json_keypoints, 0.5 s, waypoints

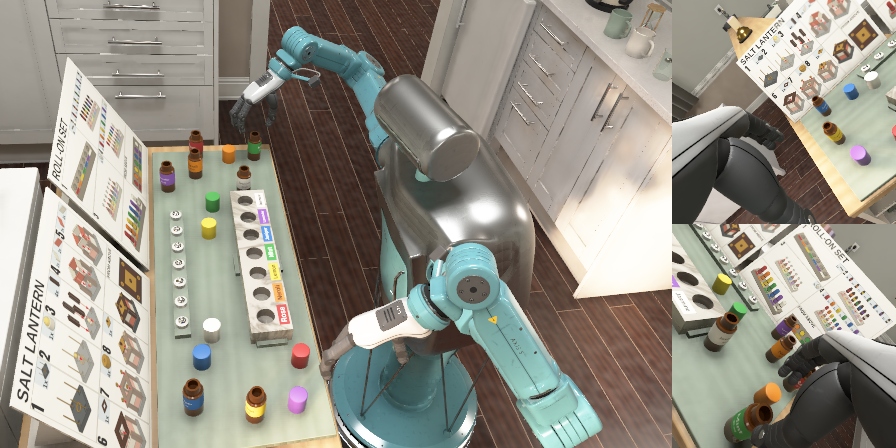R 442 -372 120, 7 3 -100, 94 34 7, 61, tips 15 9 124, 21 85 125, 4 85 125. L 387 415 248, 0 0 -100, -100 0 0, 96, tips 15 12 123, 21 -106 124, 4 -106 125. Base. Camera 641 880 996, -25 -69 -68, -97 22 13
{"right": {"points": [433.6, -375.7, 240.0, 403.4, -386.0, 117.4, 479.8, -358.5, 123.3], "thumb": [15.4, 8.8, 124.4], "index": [21.1, 85.0, 125.2], "middle": [4.1, 85.4, 125.4]}, "left": {"points": [386.8, 414.6, 367.6, 328.8, 414.5, 247.6, 444.8, 414.5, 247.6], "thumb": [15.1, 12.0, 123.1], "index": [21.2, -105.6, 124.2], "middle": [4.1, -106.2, 125.3]}, "base": [0.0, 0.0, 0.000]}

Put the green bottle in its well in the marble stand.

{"right": {"points": [431.6, -378.7, 230.9, 405.9, -388.0, 108.9, 471.8, -363.7, 113.4], "thumb": [15.4, 18.0, 123.9], "index": [21.0, 77.7, 125.2], "middle": [4.1, 80.7, 125.4]}, "left": {"points": [387.1, 414.9, 367.4, 329.0, 414.9, 247.4, 445.0, 414.9, 247.4]}, "base": [-0.1, -0.1, 0.000]}
